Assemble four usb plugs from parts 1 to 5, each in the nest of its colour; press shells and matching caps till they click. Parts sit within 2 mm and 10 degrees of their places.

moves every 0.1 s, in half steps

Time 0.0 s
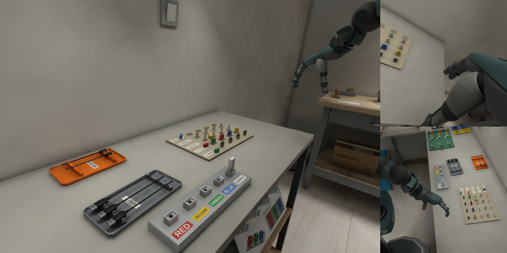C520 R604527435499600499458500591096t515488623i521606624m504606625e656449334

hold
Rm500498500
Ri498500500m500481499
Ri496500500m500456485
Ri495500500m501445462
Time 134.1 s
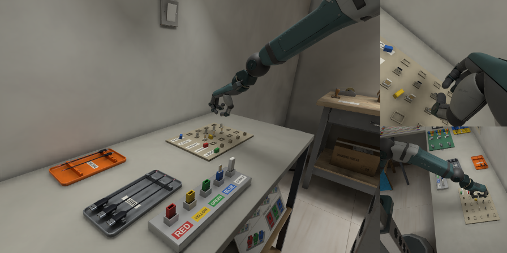C520 R533561449497600504433495574004t518533607i518561607m507543574e607466370

B472500499
B484500499
hold
hold
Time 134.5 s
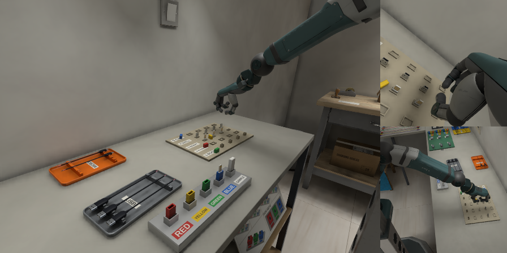C520 R537561454497600504433495574004t518533607i518561607m507543574e612466376

hold
hold
R501522498
R499544497
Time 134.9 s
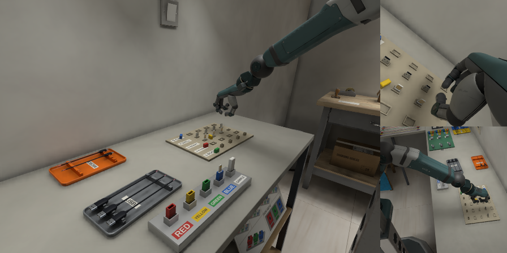C520 R537564453497600504433495574004t518533607i518561607m507543574e612466376

R497552497
R499550497
R501544498
R500536500
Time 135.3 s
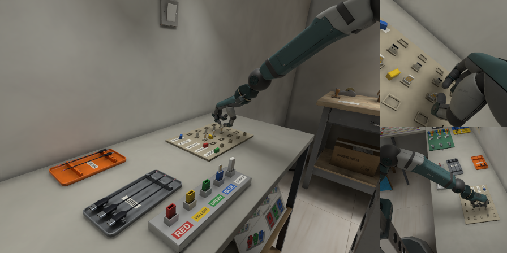C520 R536573453497600504433495574004t518533607i518561607m507543574e608470379

R500528500
R501520498
hold
R500502500
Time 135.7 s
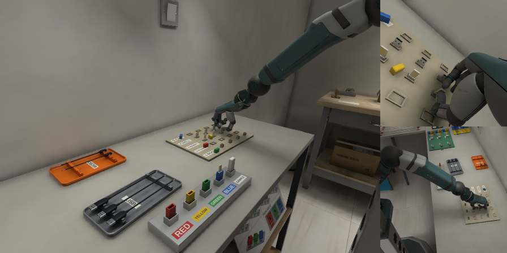C520 R536577453497600504433495574004t518533607i518561607m507543574e607472381

R500500500500500500500
hold
Rt500504500i500495501
hold
Ri501495500
Ri501494499
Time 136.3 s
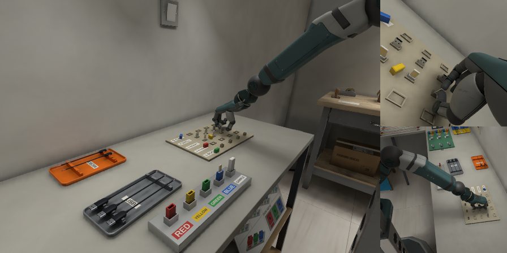C520 R536577453497600504433495574000t518536607i518556608m507543574e607472381

Rt500502499i501495499
Rt500502500
Rt500498500i499500500
Rt500500499i500498499
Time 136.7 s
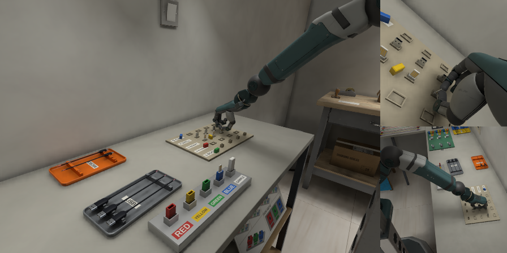C520 R536577453497600504433495574000t518537607i519553608m507543574e607472381

Rt501502498i501496498m500500497
Rt501505497i501494497
R500498500m500500497
R500494500t500505498m500500497
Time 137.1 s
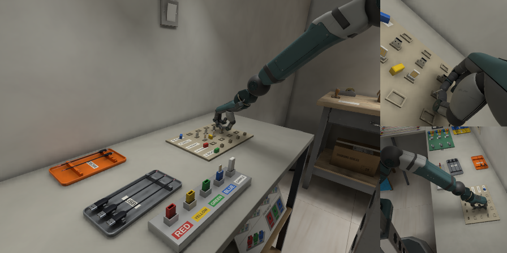C520 R536577453497600504433495574000t518537606i519551607m507544571e607472381

R500486500m500500497
R501466498m500500497
R503446497m500500497
R516434482502500501500
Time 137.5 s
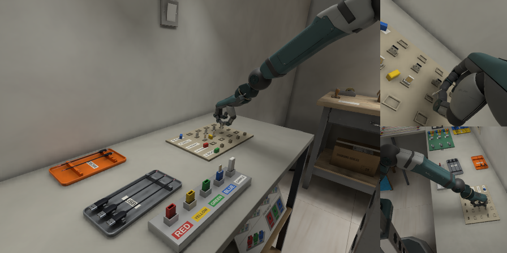C520 R536570453496600504433495574000t518538606i519551608m507544567e609469378

R534432465501500503500m500500497
R554452444503502503500
R568480431
R574498425501500503500m500501498
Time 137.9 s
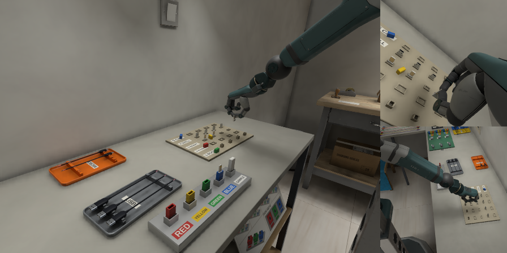C520 R547560442494600506433492574000t518538606i519551608m507544564e620458367

R574500425501500503500
R572500424501500503500
R569502427501500503500
R559502439
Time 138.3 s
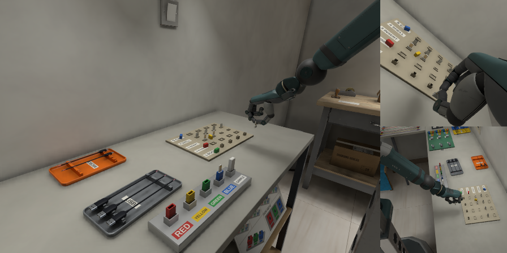C520 R561560428492599508434489574000t518538606i519551608m507545563e631451355

R546500454500500500500
R525500474
hold
R500502500
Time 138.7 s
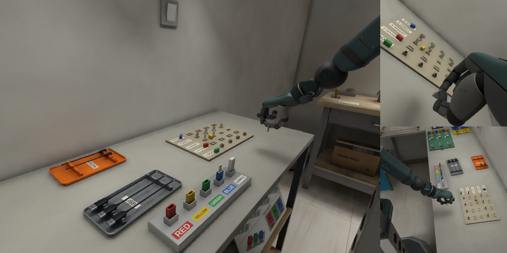C520 R569560419492599509434488574000t518538606i519551608m507545563e636449350

hold
hold
B506500500
B516500500
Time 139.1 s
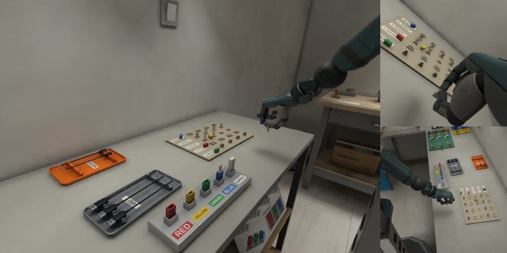C520 R568561419492599508434488574000t518538606i519551608m507545563e635449349

B527500501
B538500501
B547500502
B554500502
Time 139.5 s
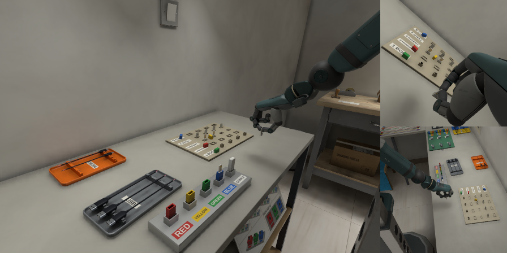C520 R558561407492599508434488574000t518538606i519551608m507545563e625449338

B560500503
B565500503
B567500503
B568500502
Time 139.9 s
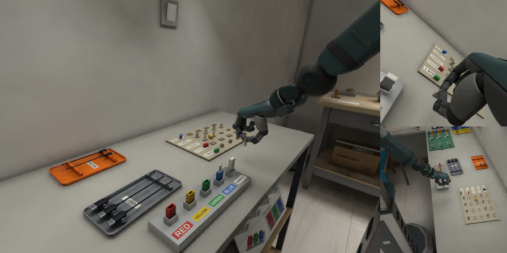C520 R539561386492599508433488574000t518538606i519551608m507545563e607449317

B565500502
B561500502
B556500502
B548500502
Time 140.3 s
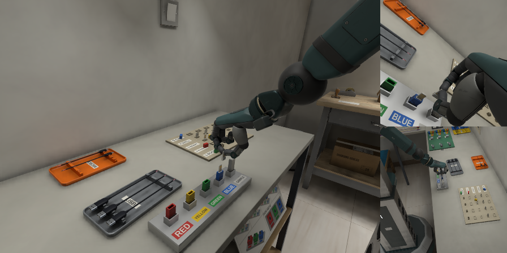C520 R522561365492599508433488573000t518538606i519551608m507545563e590449296

B539500502
B529500501
B519500501
hold
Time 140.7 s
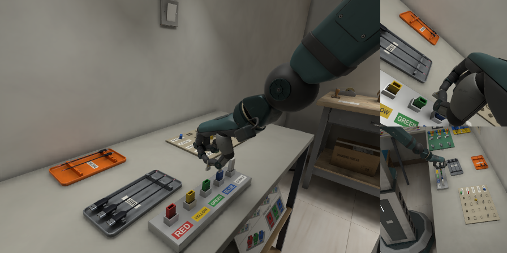C520 R513561354492599508433488573000t518538606i519551608m507545563e581449286

hold
R501500503499500502500
hold
R499500497
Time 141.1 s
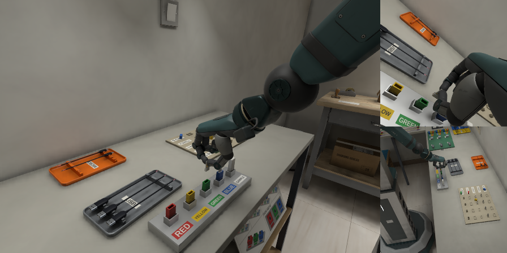C520 R513561354492599509433488573000t518538606i519551608m507545563e581449286

hold
R500500500500500500500
hold
hold
R500512494498500499500
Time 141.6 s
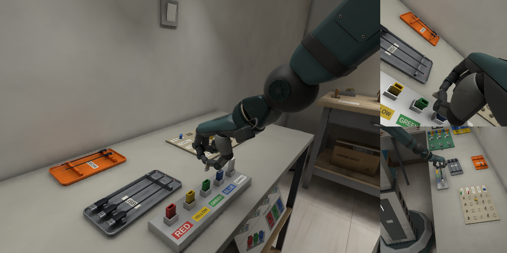C520 R513561354491599508433488573000t518538606i519551608m507545563e581449286

R502522488496500499500
R501524490
R499518496498500499500
R501510498
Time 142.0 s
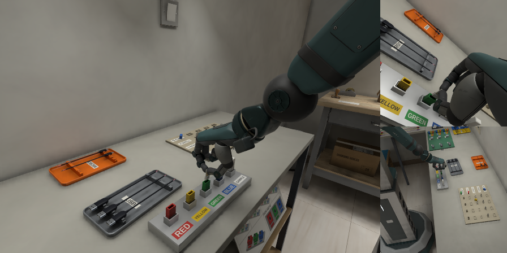C520 R513565352492599507433490573000t518538606i519551608m507545563e579450288

hold
R500500500
hold
hold
R500502500504498501500
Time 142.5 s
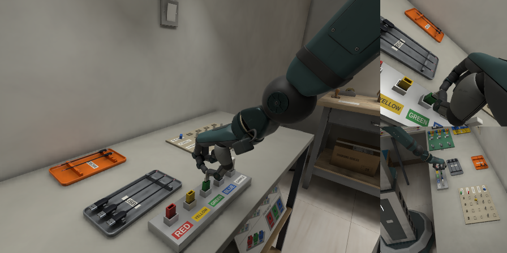C520 R513566352492600506433490573000t518538606i519551608m507545563e579450288

R500504500506496500500
R500506500
R500508500
R500510500
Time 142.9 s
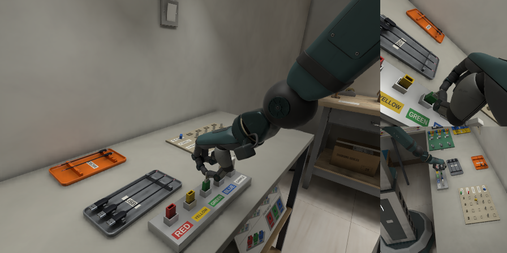C520 R513567352492599509431488572000t518538606i519551608m507545563e578450289

R500514500
R500514500
R500512500
R500510500
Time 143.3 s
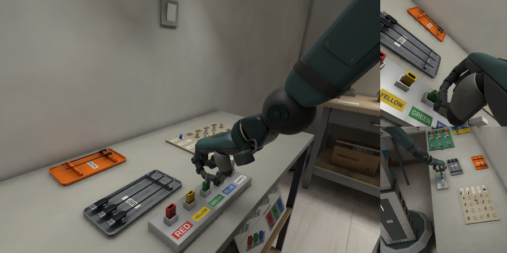C520 R513569352492599509431488572000t517538606i519551607m507545563e577451290

R500510500t501503499i501495497
hold
hold
hold
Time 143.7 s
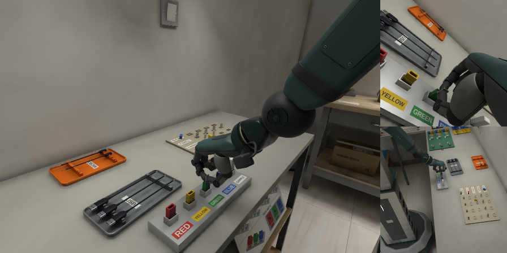C520 R513570352492599509431488572000t518538606i519551607m507545563e576451291

hold
hold
hold
hold
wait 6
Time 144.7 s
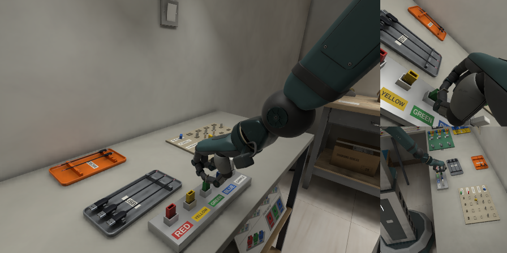C520 R513570352492599509431488572000t518538606i519551607m507545563e576451291

hold
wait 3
Rt501503499i501496497
Rt500501500i500499499
Rt500499500i500501500
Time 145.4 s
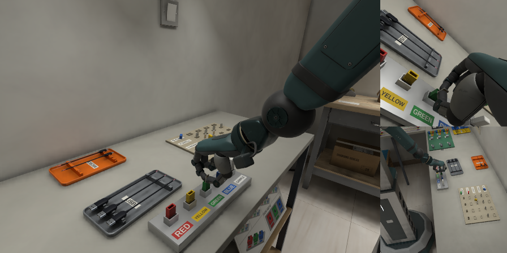C520 R513570352492599509431488572000t518538606i519551607m507545563e576451291

Rt500496500i500503500
Rt500494501i499505500
Rt500493501i499510500m500499505
Rt500493501m500498507
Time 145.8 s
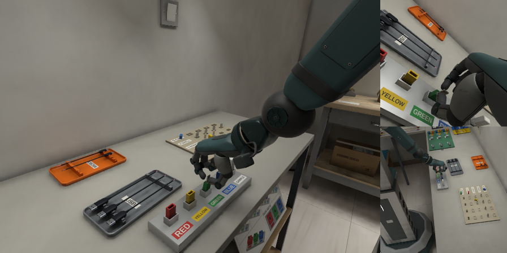C520 R513570352492599509431488572004t517532606i518559607m507544565e576451291

Rt500494501i499504500m499498507
R498498499m499500506
R498480499t500502500m499501505
R497462503t500505500m500500502
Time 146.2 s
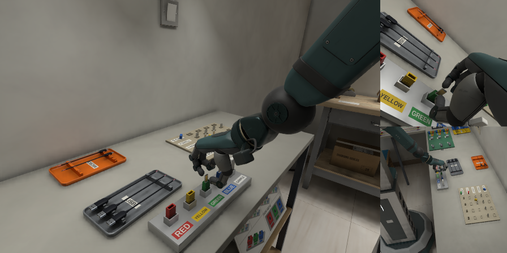C520 R512567352492599509431488572008t517529606i518561607m506543573e577451290

R481454521m500501502
R461460544499500497500
R442476564497500497500
R430492574497500497500
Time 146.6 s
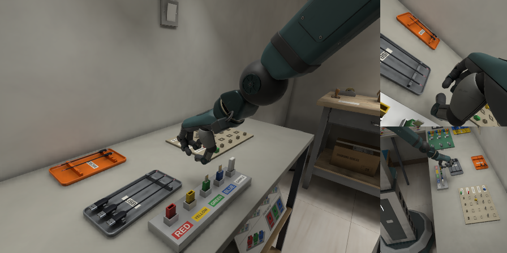C520 R503561363494600507431491572005t517533606i518561607m506544574e575451292

R427498578497500497500
R427500578
R429500578498502499500
R432500575498502499500
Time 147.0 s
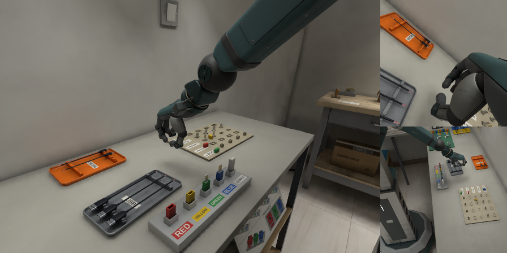C520 R488561379496600504432494573005t517533606i518561607m506544574e564459304

R442500564498500499500
R456500547
R477500526
R493500508
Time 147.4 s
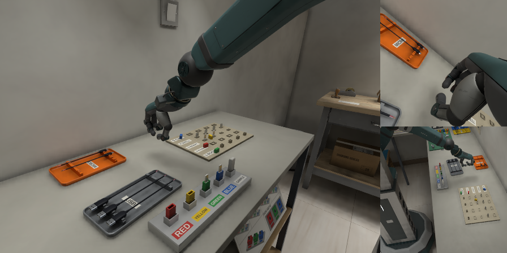C520 R480561388497600504432495573005t517533606i518561607m506544574e557466312

hold
R500498500500500500500
R500500500
hold
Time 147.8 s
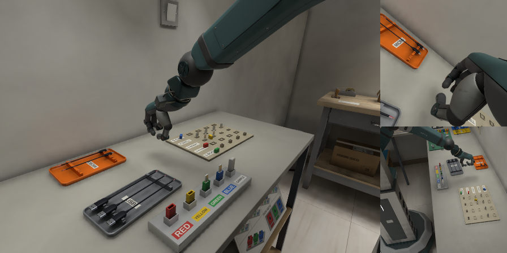C520 R480561388497600504432495573005t517533606i518561607m506544574e557466312

B499500500
B494500500
B483500499
B470500499
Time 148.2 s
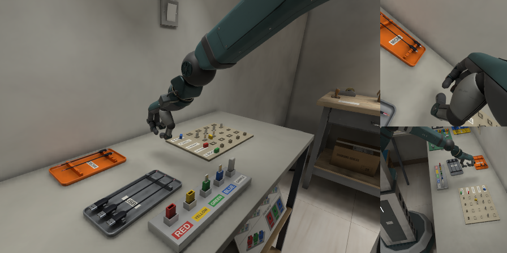C520 R483561391497600504432495573005t517533606i518561607m506544574e559466314

B458500498
B449500498
B443500497
B438500497
